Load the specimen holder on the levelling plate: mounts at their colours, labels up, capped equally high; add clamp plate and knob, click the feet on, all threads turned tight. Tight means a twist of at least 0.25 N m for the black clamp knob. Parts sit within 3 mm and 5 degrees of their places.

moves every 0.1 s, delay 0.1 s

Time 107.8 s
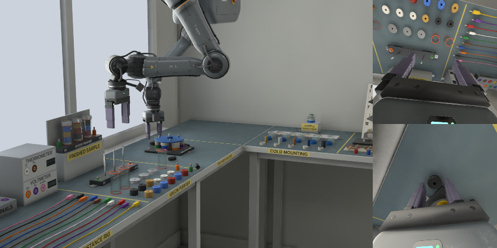C511 R459655963500600500590500543047e509530969 L437605790500600500458500409094e526550788

hold
hold
R499507498500500500503
R499515496
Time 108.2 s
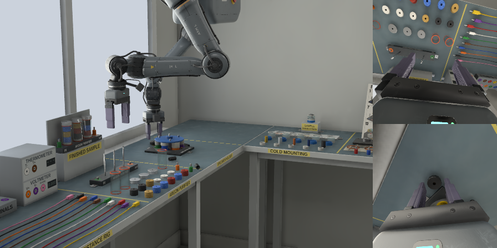C511 R459655963500600500590500543047e509530969 L438605790500600500458500409094e526550789

R500517495
R500513499
R500507501
hold
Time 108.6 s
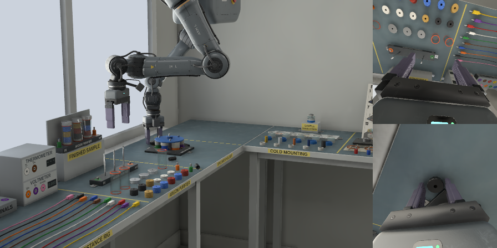C511 R459662962500600500590500543050e506533964 L438605790500600500458500409094e526550788

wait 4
R500500500500500500460
R500500500500500500460
R500500500500500500460
hold
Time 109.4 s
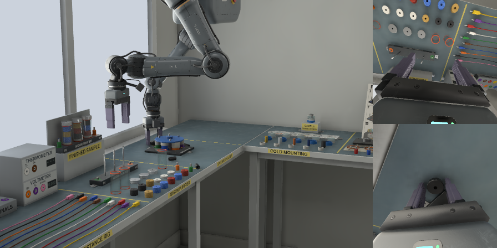C511 R459662962500600500590500543049e506534964 L438605790500600500458500409094e526550789

R500500500500500500460
R500500500500500500490
R501493500500498500490
R501480499500494500490e505485518
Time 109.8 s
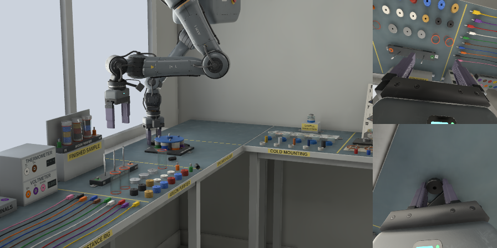C511 R459662962500600500590500543038e506534964 L438605790500600500458500409094e526550789

R504469495500487500500
R510465486499479500500
R517468476499472499500
R521473471500469499500
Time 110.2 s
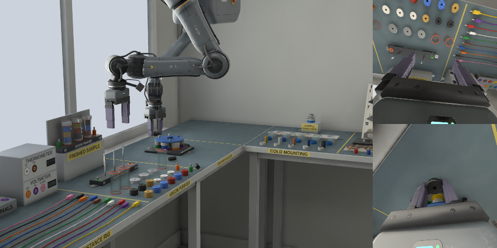C511 R462648958500600500577500564038e510525974 L438605790500600500458500409094e526550789

R522477467500469500500
R524479465500469500500
R523484466500469500500
R520490470500469500500
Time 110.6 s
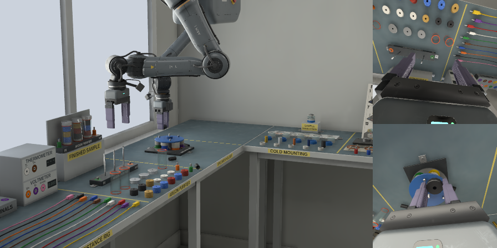C511 R473638943499600501538500593038e515518980 L438605790500600500458500409094e526550789

R516498476499472500500
R511509484499479500500
R506512491500488500500
R503506497500495500500
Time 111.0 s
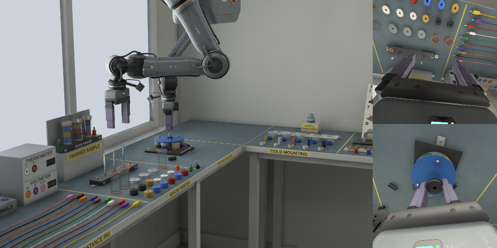C511 R479639934499600500501500600038e514518980 L438605790500600500458500409094e526550788

R500501500500499500500
hold
hold
hold
R500502499
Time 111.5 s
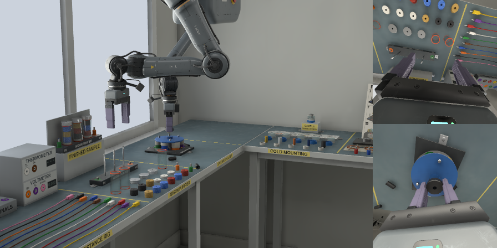C511 R479640933499600500499500600038e514519979 L438605790500600500458500409094e526550788

R500505499
R500509499
R500510500
R500507500
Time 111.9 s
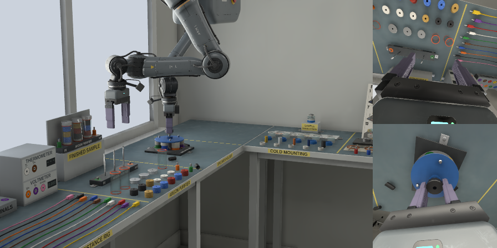C511 R479642933499600500499500600038e513521978 L438605790500600500458500409094e526550788

hold
hold
R500502500500524500500e504504498
R500502499500548500500
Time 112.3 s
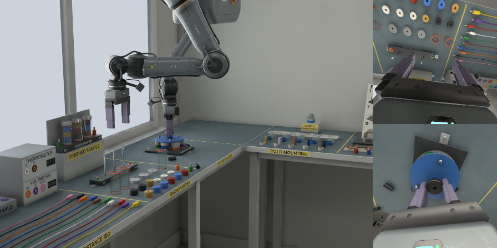C511 R479644933500600500504500600038e514522977 L438605790500600500458500409094e526549789

R500502499500557500500
R500502499500558500500
R500502499500558500500
R500502499500558500500
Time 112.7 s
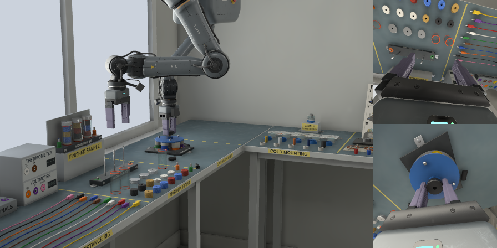C511 R479644933500600500570500571038e519525976 L438605790500600500458500409094e526549789

R500502499500558500500e513510495
R500502499500558500500
R501502499500558500500
R501502499500558500500
